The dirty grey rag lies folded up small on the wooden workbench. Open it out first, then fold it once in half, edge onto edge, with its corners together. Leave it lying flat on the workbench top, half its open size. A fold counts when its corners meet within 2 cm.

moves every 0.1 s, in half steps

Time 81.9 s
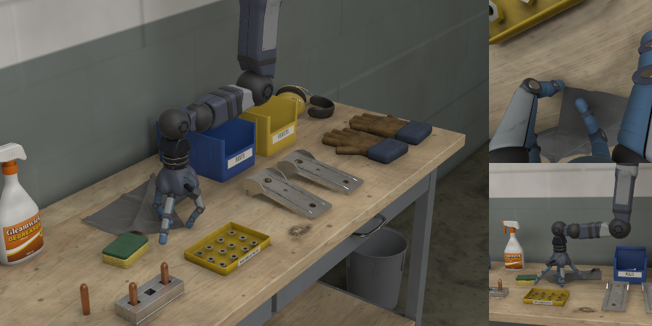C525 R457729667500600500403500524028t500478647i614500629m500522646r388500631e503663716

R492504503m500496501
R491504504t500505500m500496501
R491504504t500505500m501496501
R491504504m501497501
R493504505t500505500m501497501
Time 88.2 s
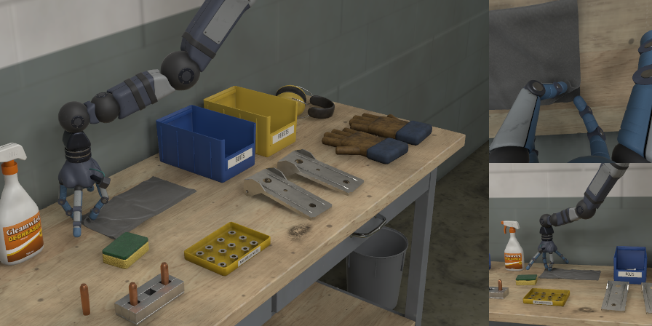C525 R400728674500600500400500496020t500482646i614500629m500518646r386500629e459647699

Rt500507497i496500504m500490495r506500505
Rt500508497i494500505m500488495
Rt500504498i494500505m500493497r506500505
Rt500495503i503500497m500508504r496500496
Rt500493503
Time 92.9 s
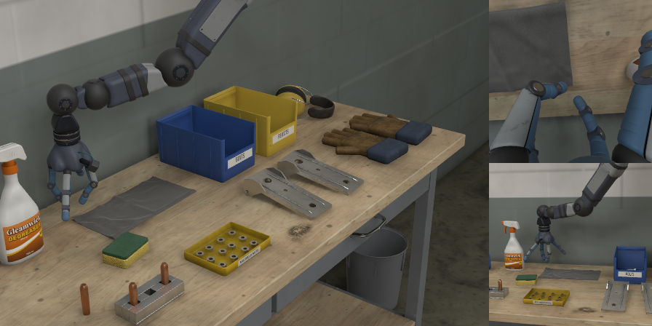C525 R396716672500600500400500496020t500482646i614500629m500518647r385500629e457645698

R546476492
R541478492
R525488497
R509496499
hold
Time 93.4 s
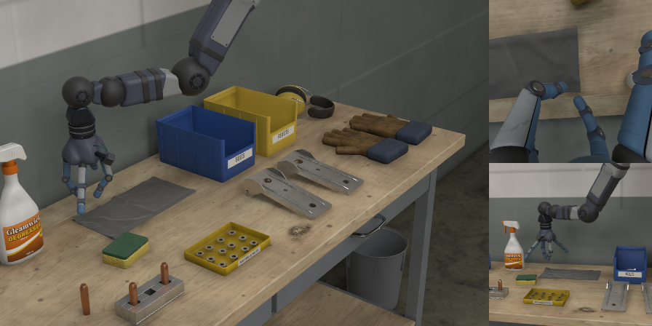C525 R405712671500600500400500496020t500482646i614500629m500518647r385500629e465650700

hold
R525490487t500498500m500502500
R556478472t500495500m500505500
R584474459t500491500m500509500
R595474454t500489500m500511500
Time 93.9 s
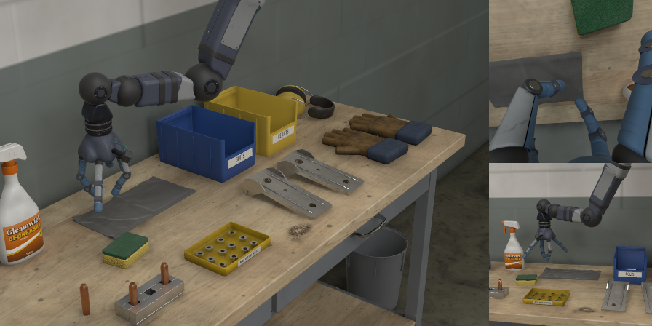C525 R418707664500600500400500496031t500476646i614500629m500523647r385500629e472654699

R603480448t500488500m500512500
R605488447t500489500m500512500
R605492447t500489500m500512500
R602496449499500498500t500489500m500513500
R582498456t500488500m500513500
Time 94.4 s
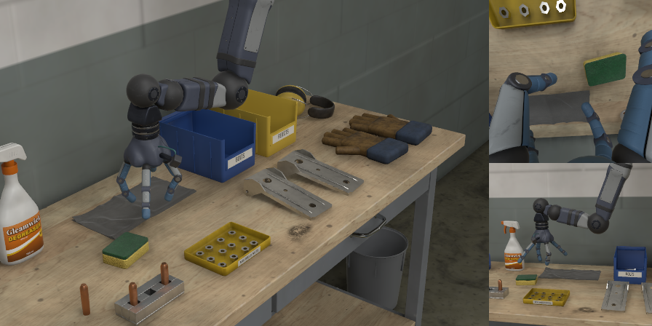C525 R445704651500600500400500496066t500459646i614500629m500541647r385500629e487659699

R558498468
R532500482
hold
hold
hold
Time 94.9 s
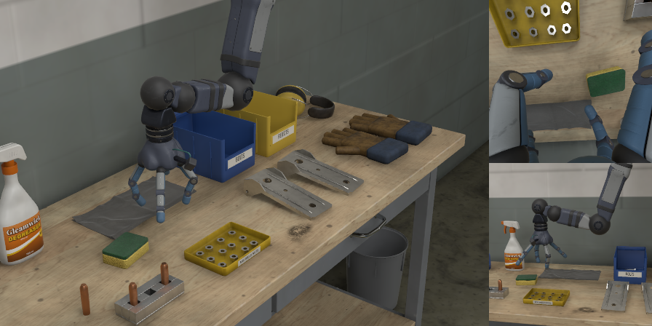C525 R451704647500600500400500496080t500452646i614500629m500548647r385500629e490660699

hold
hold
hold
hold
hold
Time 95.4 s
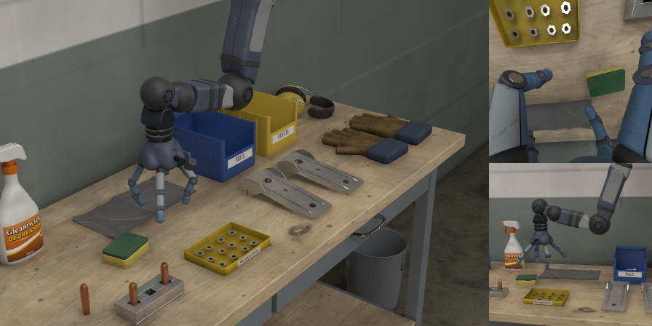C525 R451704647500600500400500496080t500452646i614500629m500548647r385500629e490660699

hold
hold
hold
hold
hold
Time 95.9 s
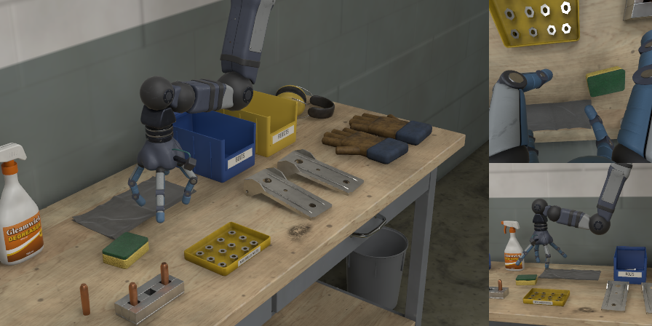C525 R451704647500600500400500496080t500452646i614500629m500548647r385500629e490660699

done
